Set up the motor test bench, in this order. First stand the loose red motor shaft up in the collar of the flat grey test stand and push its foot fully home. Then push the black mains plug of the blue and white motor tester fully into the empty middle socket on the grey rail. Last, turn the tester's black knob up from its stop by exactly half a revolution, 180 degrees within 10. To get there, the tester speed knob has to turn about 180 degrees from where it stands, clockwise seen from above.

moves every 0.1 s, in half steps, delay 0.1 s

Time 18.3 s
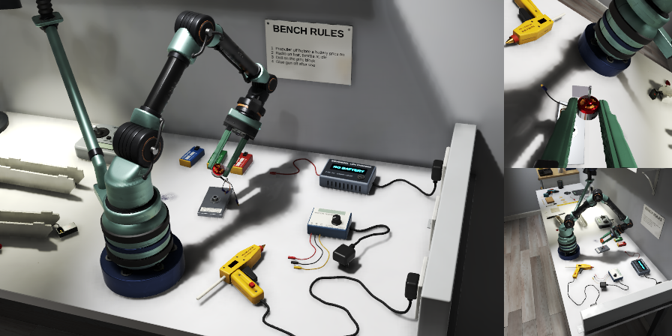C533 R468723584452559435413463531027

R477496504457524465500
R489498501477512481500
hold
hold
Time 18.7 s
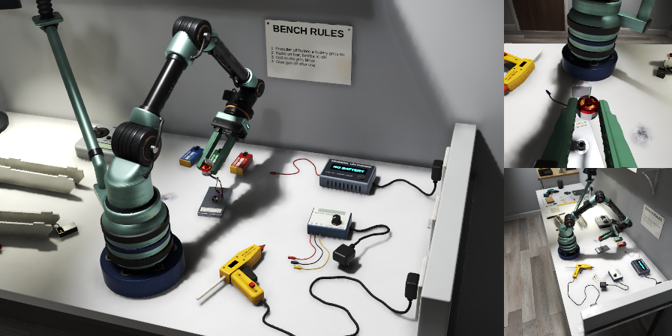C533 R462722585454549426415499553027

hold
hold
hold
hold
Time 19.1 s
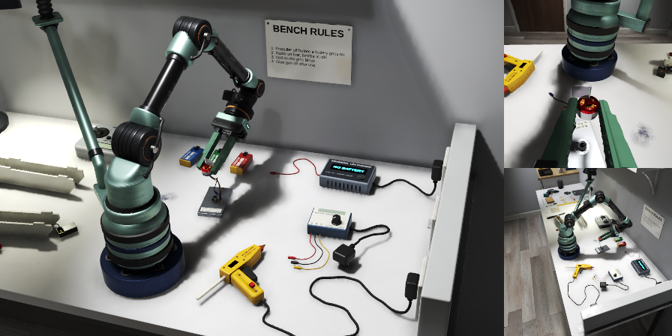C533 R463722585453549426415500553027

hold
hold
hold
hold
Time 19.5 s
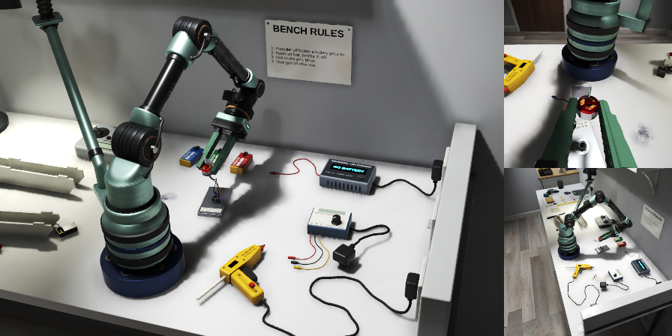C533 R463722585453549426415500553027

hold
hold
hold
hold
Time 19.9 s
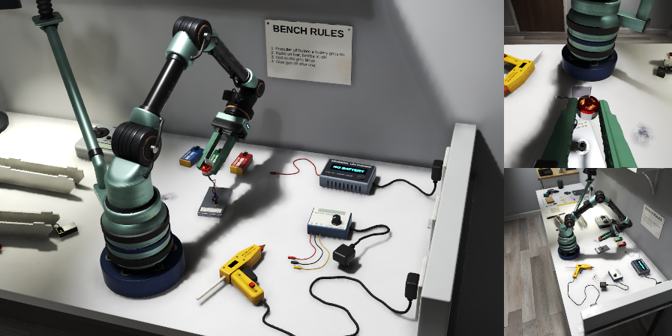C533 R463722585453549426415500553027

hold
hold
hold
hold
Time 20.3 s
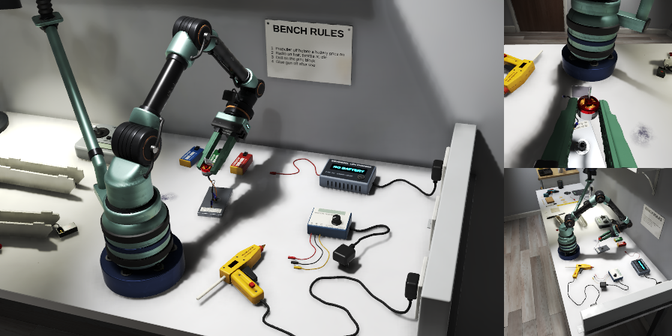C533 R463722585453549426415500553027

hold
hold
hold
hold
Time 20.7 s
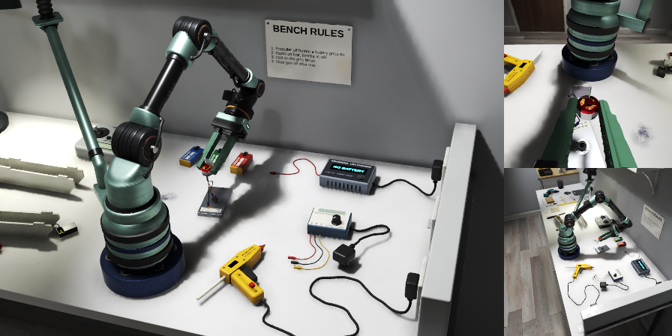C533 R463722585453549426415500553027

hold
hold
hold
hold
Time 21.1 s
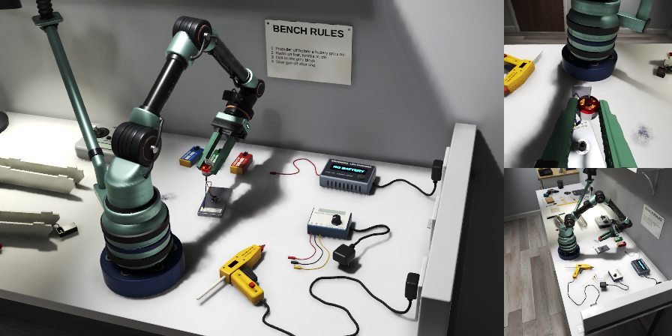C533 R463722585453549426415500553027

hold
hold
hold
hold
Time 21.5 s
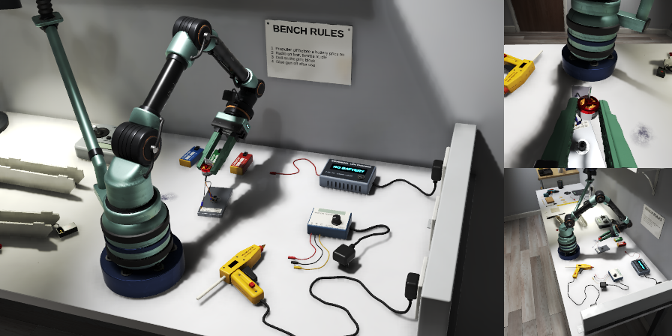C533 R463722585453549426415500553027

hold
hold
hold
hold
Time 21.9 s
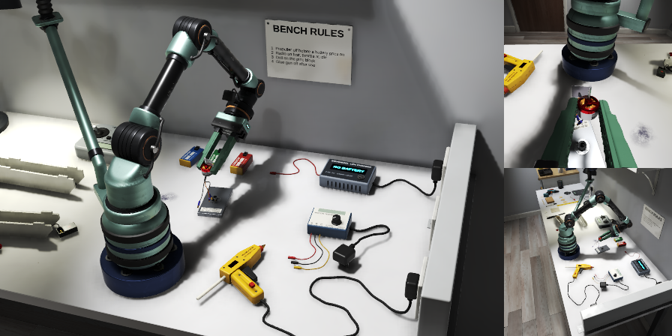C533 R463722585453549426415500553027

hold
hold
hold
hold
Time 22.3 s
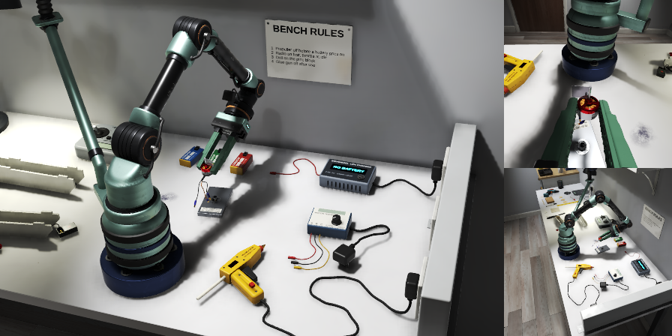C533 R463722585453549426415500553027

hold
hold
hold
hold
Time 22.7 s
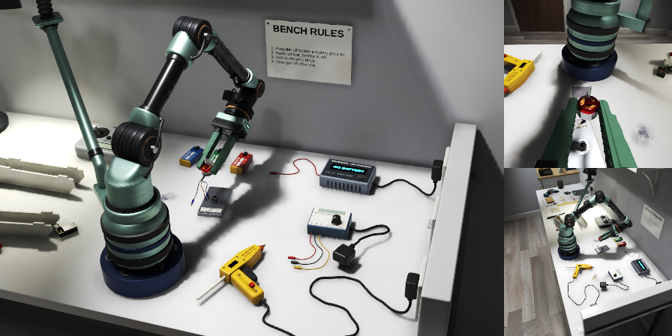C533 R463722585453549426415500553027

hold
hold
hold
hold
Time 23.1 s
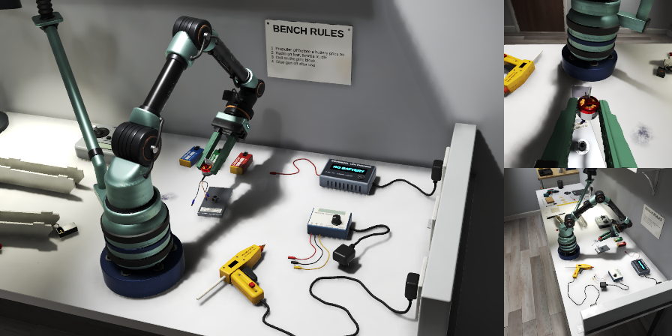C533 R463722585453549426415500553027

hold
hold
hold
hold
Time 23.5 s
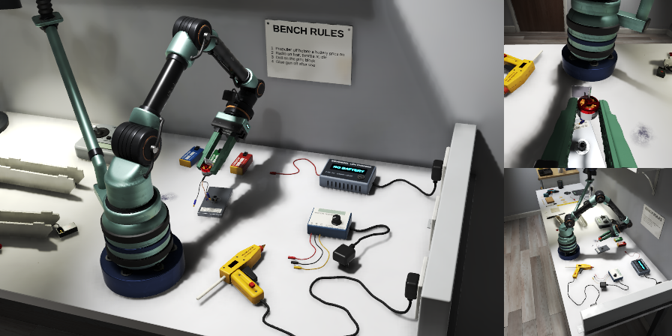C533 R463722585453549426415500553027

hold
hold
hold
hold
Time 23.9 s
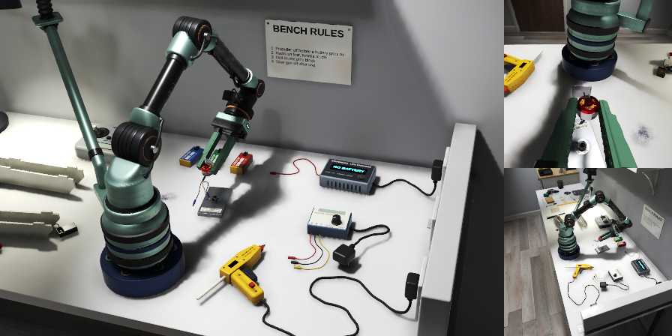C533 R463722585453549426415500553027

hold
hold
hold
hold
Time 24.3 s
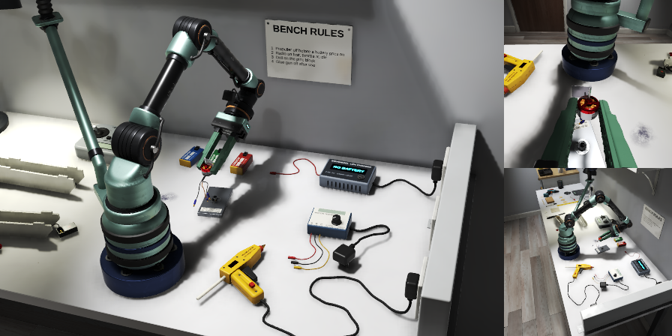C533 R463722585453549426415500553027

hold
hold
hold
hold
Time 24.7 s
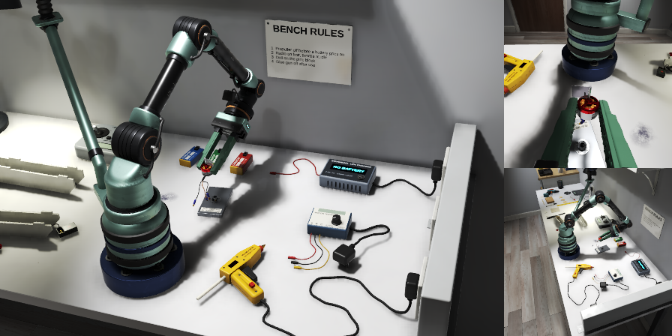C533 R463722585453549426415500553027

hold
hold
hold
hold
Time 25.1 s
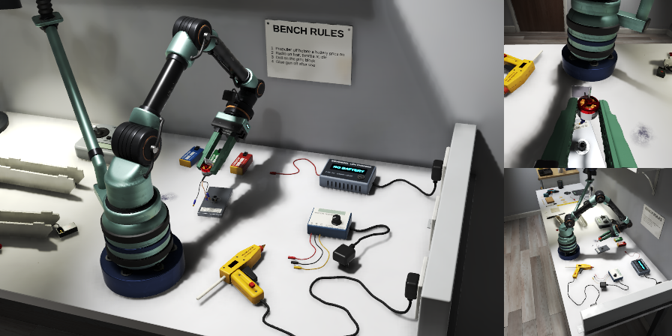C533 R463722585453549426415500553027

hold
hold
hold
hold
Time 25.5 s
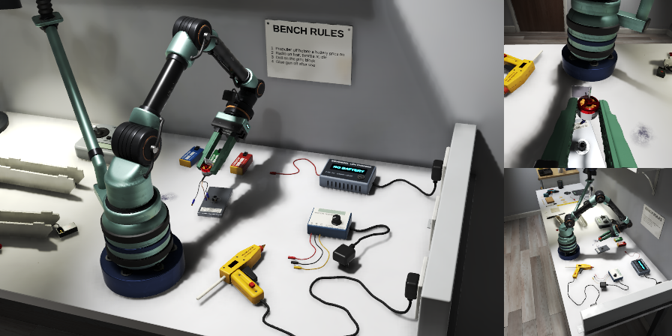C533 R463722585453549426415500553027

hold
hold
hold
hold
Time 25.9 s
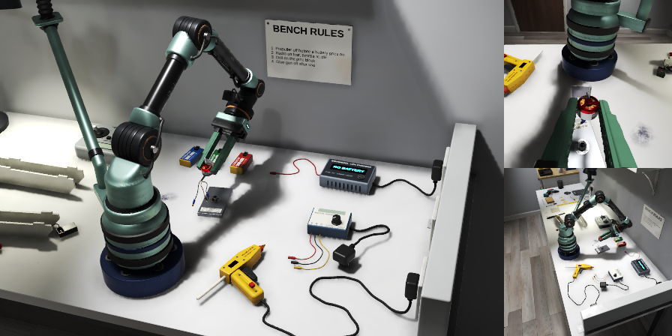C533 R463722585453549426415500553027

hold
hold
hold
hold
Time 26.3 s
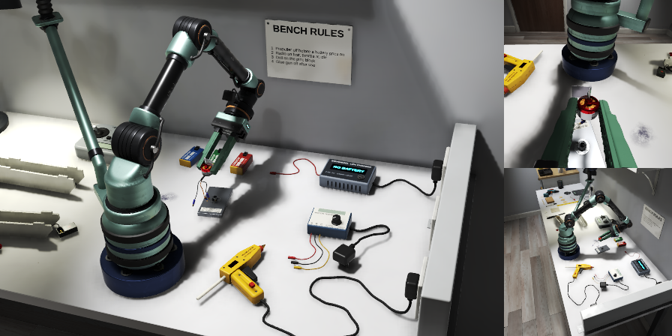C533 R463722585453549426415500553027

hold
hold
hold
hold
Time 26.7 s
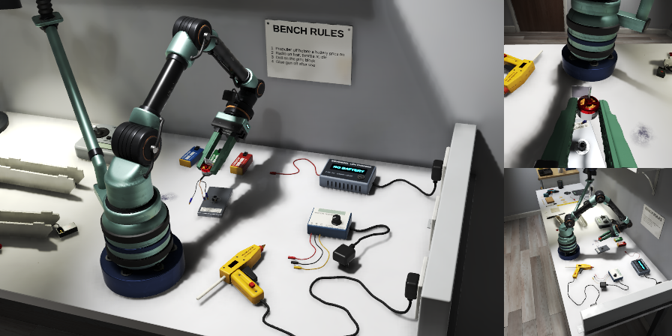C533 R463722585453549426415500553027

hold
hold
hold
hold
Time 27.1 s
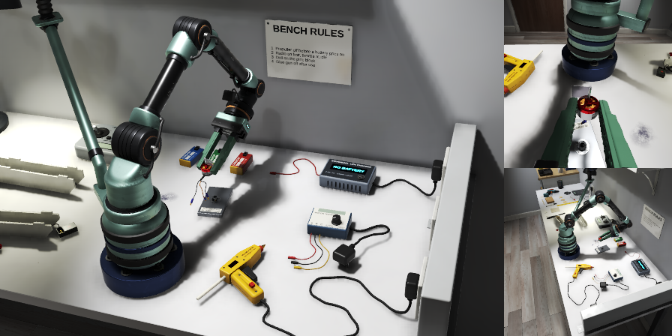C533 R463722585453549426415500553027

hold
hold
hold
hold
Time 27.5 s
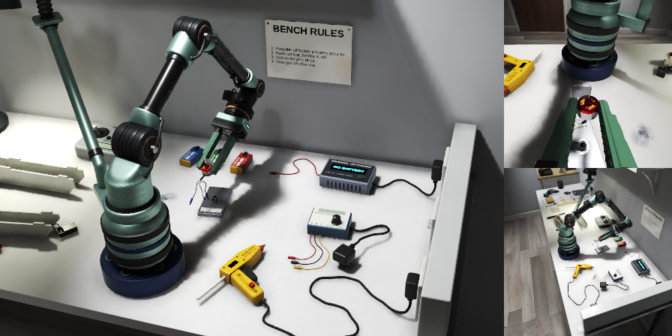C533 R463722585453549426415500553027

hold
hold
hold
hold
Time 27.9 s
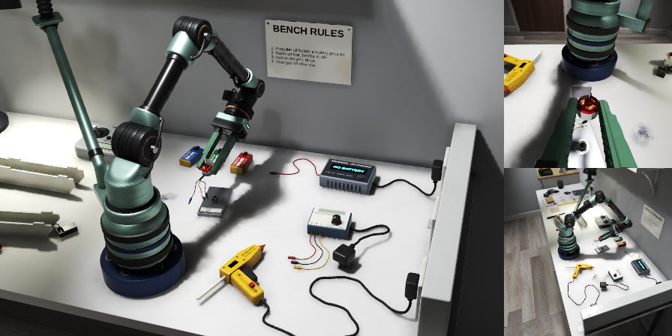C533 R463722585453549426415500553027

hold
hold
hold
hold
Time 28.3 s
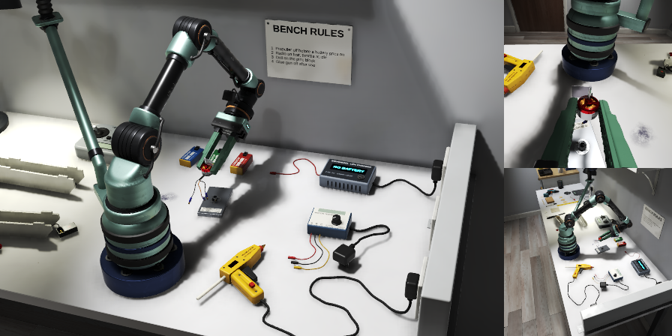C533 R463722585453549426415500553027

hold
hold
hold
hold
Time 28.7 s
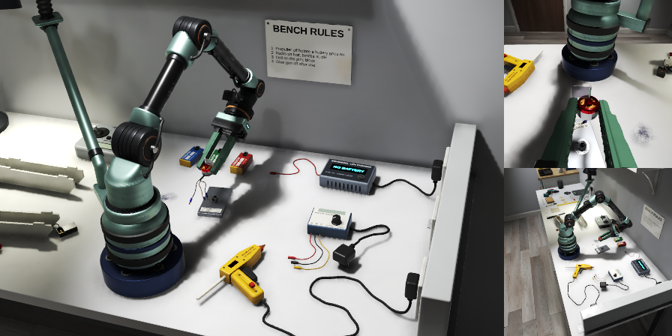C533 R463722585453549426415500553027

hold
R500512500501500497500
R500526500502500496500
R500532500503500498500
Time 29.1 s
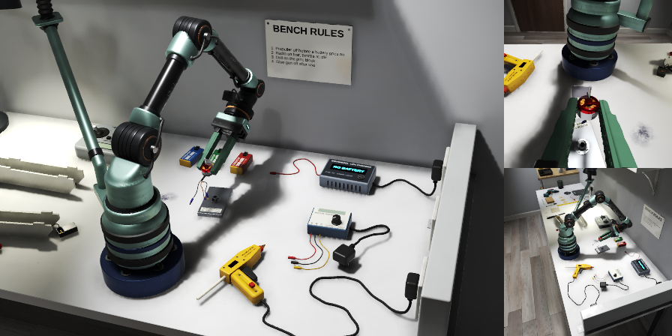C533 R463723585454549426415500553027

R502532499503500498500
R502532499503500498500
R503530501503500498500
R502526503502500499500
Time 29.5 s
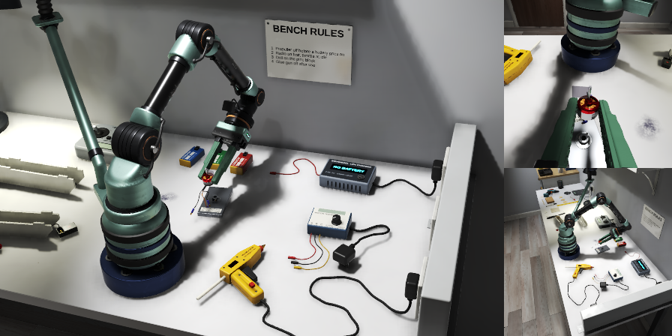C533 R463731585454552428416500554027

R503524505
R505522509497500502500
R507522508495500503500
R507520508495500503500
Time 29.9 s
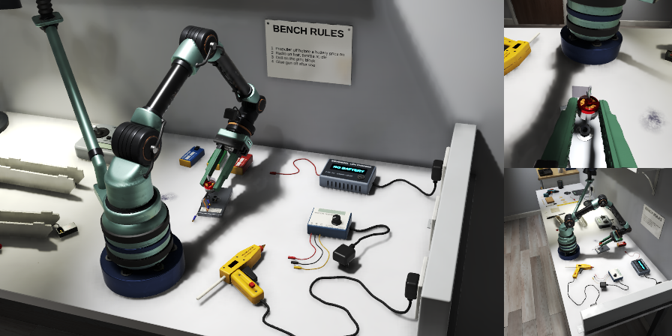C533 R464736587454550427416500554027

R504518507495500503500
R503512505
hold
hold
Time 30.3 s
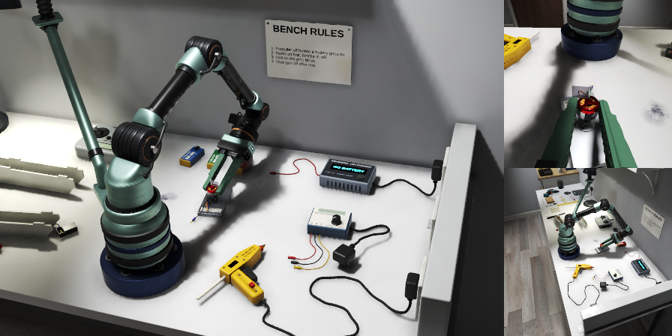C533 R465739588453548426416500554027

hold
hold
hold
R502500503498500501500
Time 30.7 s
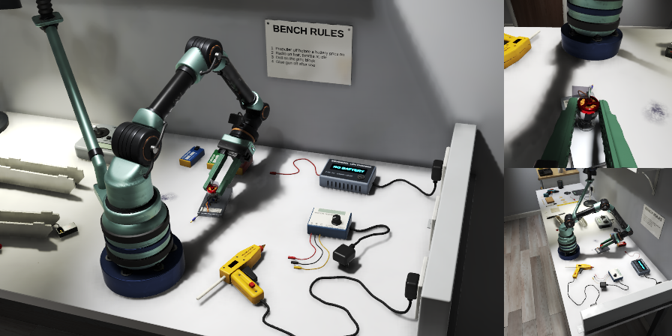C533 R465739588453548426416500554027

R503500505
R502502503
R500504500
R499504498498500501500
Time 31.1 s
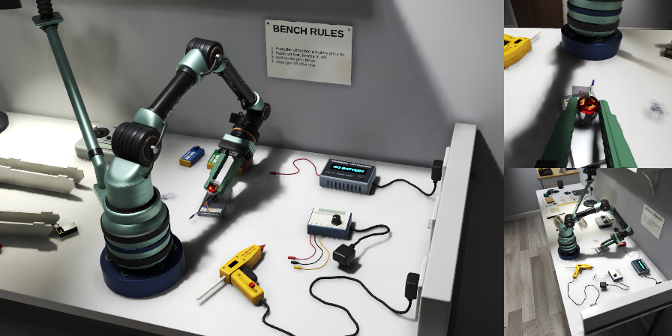C533 R465739589453547426416500554027

R499502498497500502500
R500500500491500505500
R500500500486500508500
R500502500485500511500
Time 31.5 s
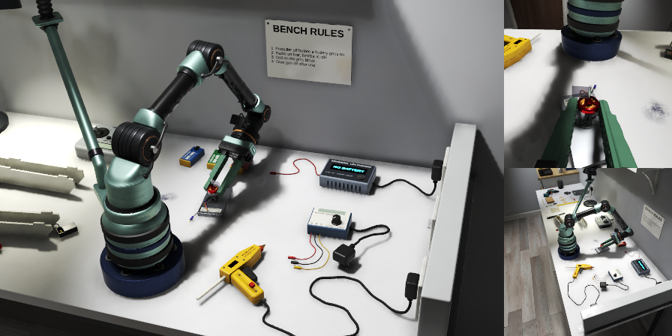C533 R465740588451542424416500554027

R500502500485500511500
R500504500490500506500
R499504498
hold
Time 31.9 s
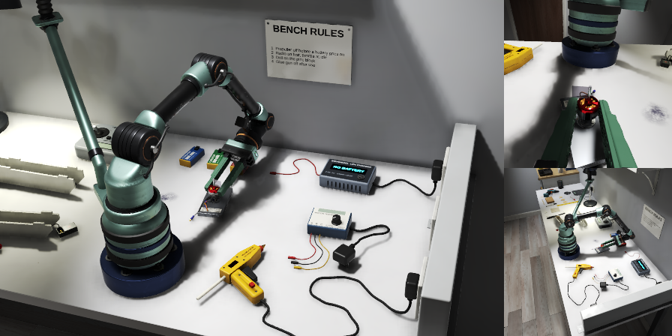C533 R465740589449533420416500554027

hold
hold
hold
hold
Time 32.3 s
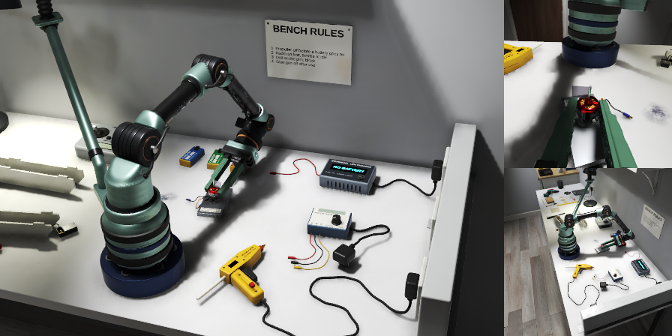C533 R465740589449533420416500554027

hold
hold
R500500500
R500504500
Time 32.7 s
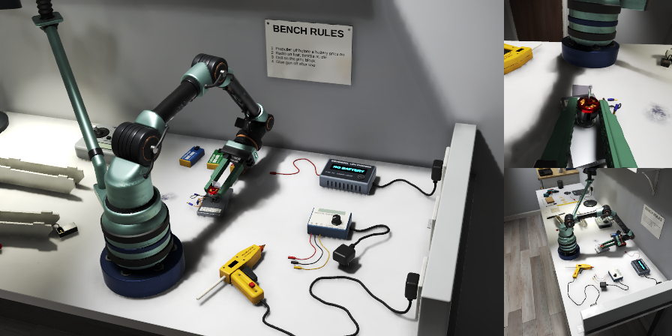C533 R465740589449533420416500554028

R500506500
R502508499
R500510500
R500510500
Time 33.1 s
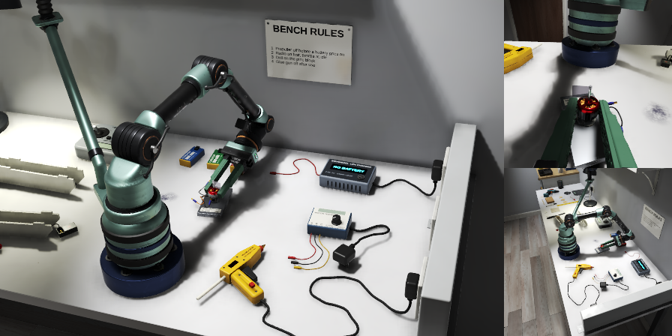C533 R465741589449532420416500554028

hold
R498508501
R498502501
R497496502
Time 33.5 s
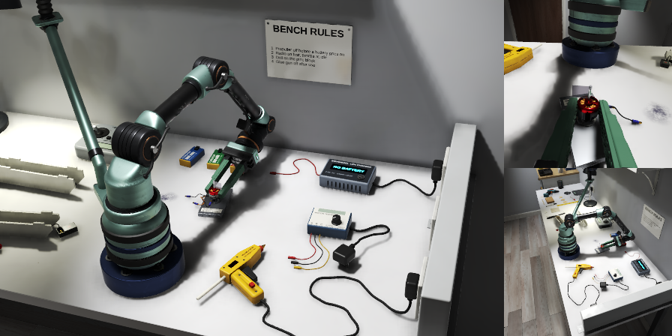C533 R465741588449532420416500554027

R498492501
R500490500
hold
hold
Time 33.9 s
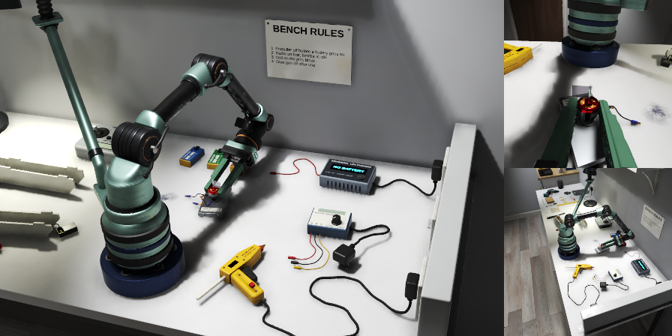C533 R465740589449533421416500554027

hold
hold
R500502500
R500506500498500501523
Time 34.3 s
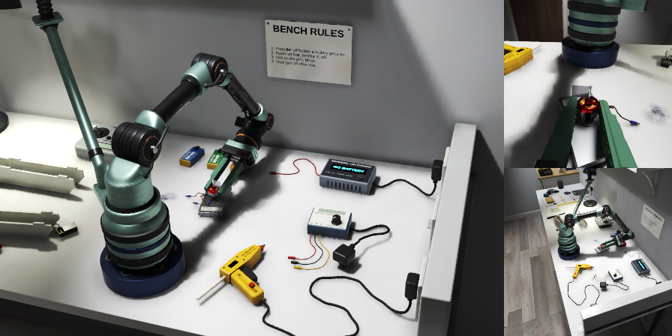C533 R465740589449533420416500554027

R500506500
hold
hold
R500500500
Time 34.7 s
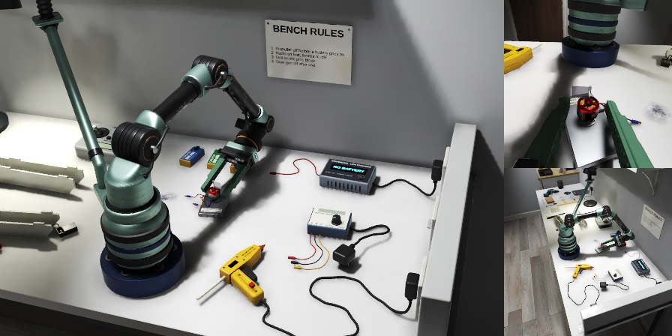C533 R465741589449532420416500554050

hold
hold
R500488500512500493504
R500474500526500485500
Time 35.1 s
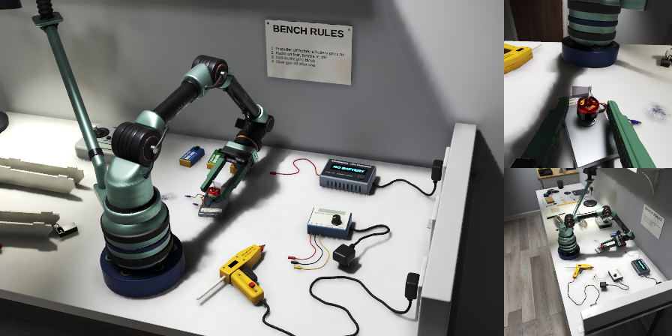C533 R465741589449532420416500554050

R501460502536500478500
R502452503541500475500
R510454497540508468500
R523460487531524462500
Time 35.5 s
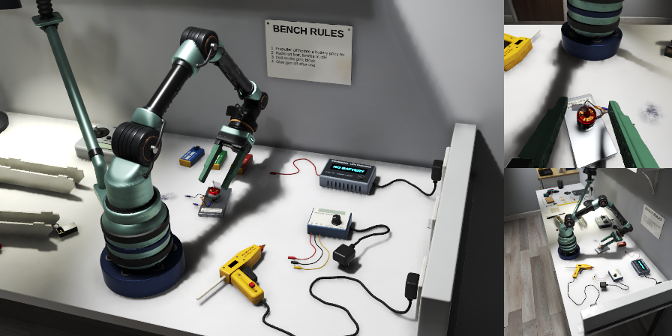C533 R465733589456558431416500554054

R537472472518544458500
R551488460501566458500
R557498451491580459500
R559500450487584461500
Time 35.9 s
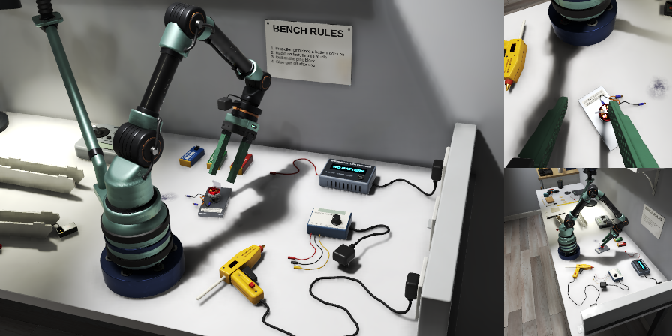C533 R473728583460579453438514577054

R560500452487584461500
R562502451486586464500
R562502451486586467500
R563500453485586469500
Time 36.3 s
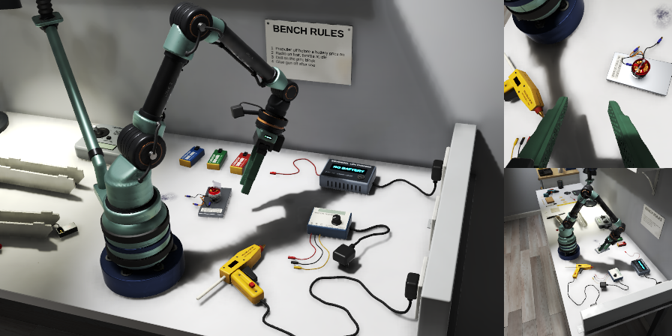C533 R486728571459587472501531595054

R564500455485586469500
R565500452484586472500
R565500452485586474500
R566500454485584474500
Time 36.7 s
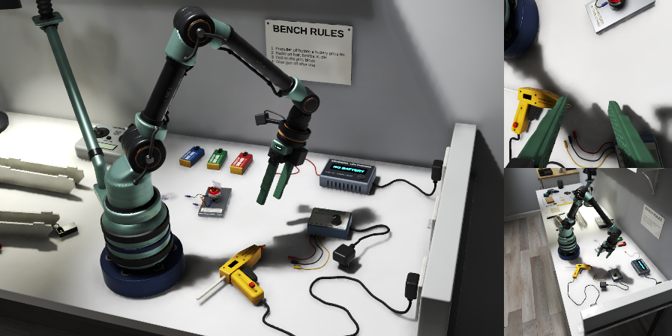C533 R500728559466593487563533570054

R567500453488584475500
R568500450489582476500
R568502450490580478500
R566504451493580479500
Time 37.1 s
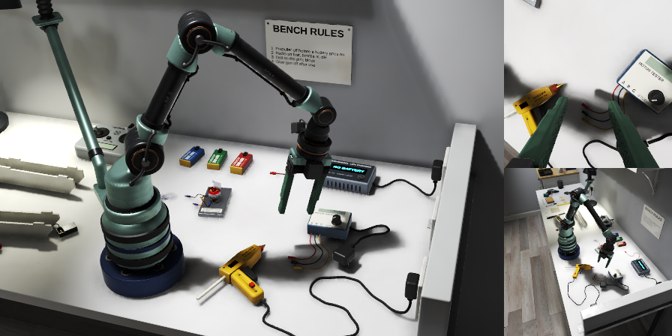C533 R514728548478597496596522516054

R565510449493580479503
R569516447494580478500
R564520450496572481500
R549518461498556485500
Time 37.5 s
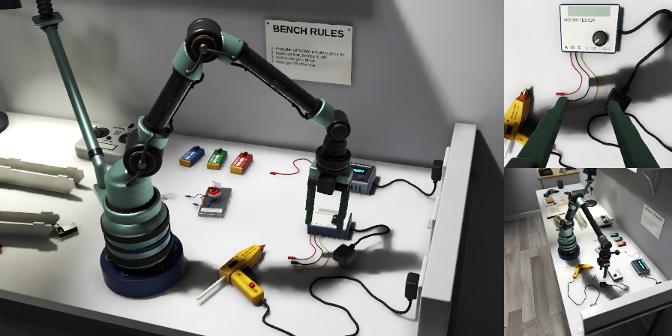C533 R529729536492600500590507458057

R530512476499534489500
R513506490500514496500
hold
R500500500
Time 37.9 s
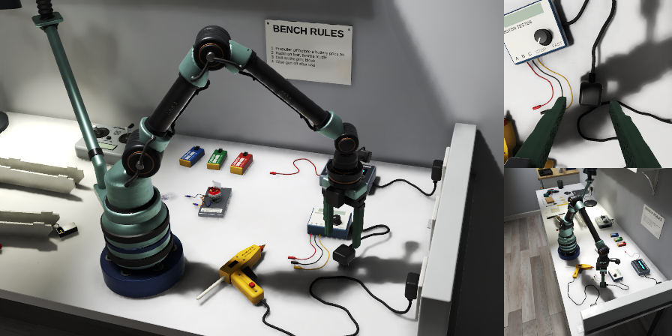C533 R536732530500600500575500434057

hold
R502510499500500500491
R504528500500498500500
R505538502
R504536500
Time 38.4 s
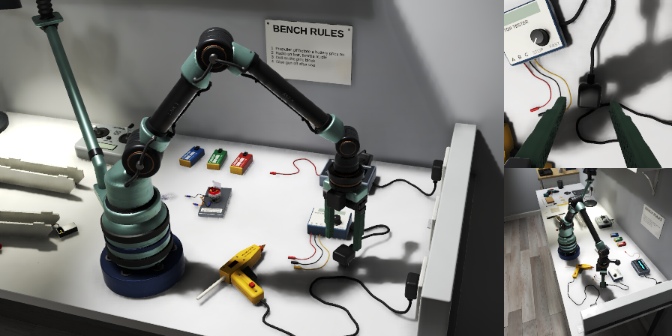C533 R536735530499600500575500434049

R502532499
R500532500
R500524500
R500512500
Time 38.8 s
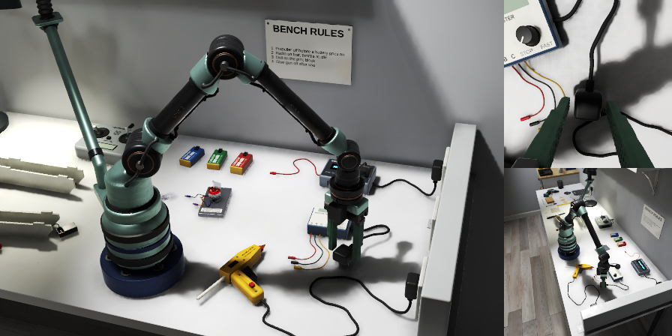C533 R537742530499600500576500435048

hold
hold
R500500500500500500460
R500500500500500500460
R500500500500500500460
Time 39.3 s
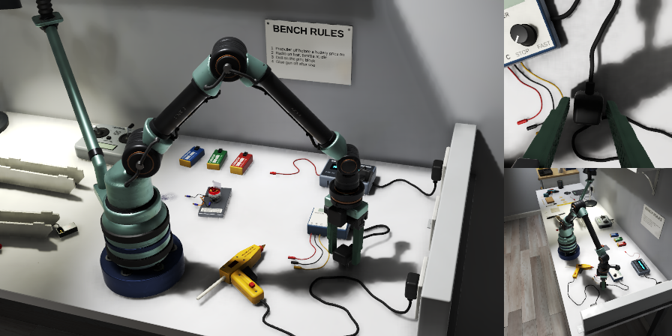C533 R537744530500600500576500435046

R500500500500500500460
R500500500500500500490
R500500500500500500490
R500500500500500500490
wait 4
R500482500
R502462499499498498500
R508442498500488496500
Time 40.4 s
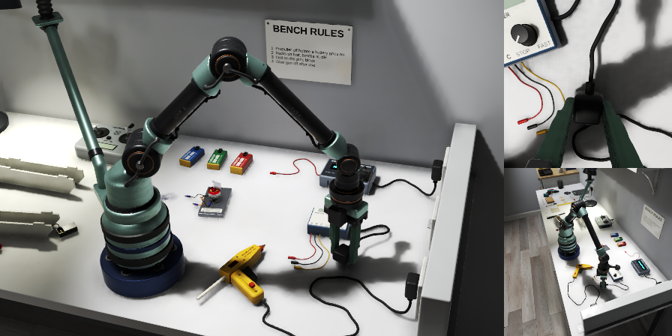C533 R537741530500600500576500435035

R516432496500476491500
R524440493499464487500
R530458492497452483500
R538468490493440479500
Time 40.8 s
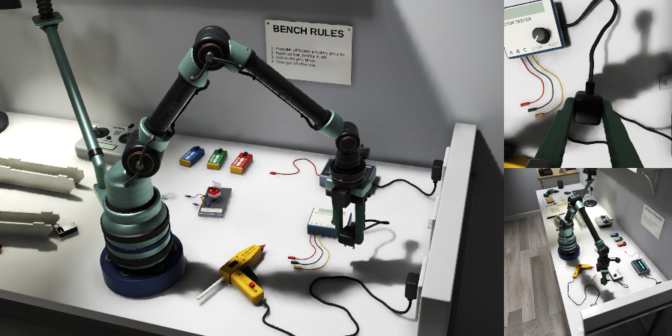C533 R541729529508600500587493452035

R544470489488432475500
R548470487484428472500
R549470489479424471500
R549470489474424471500
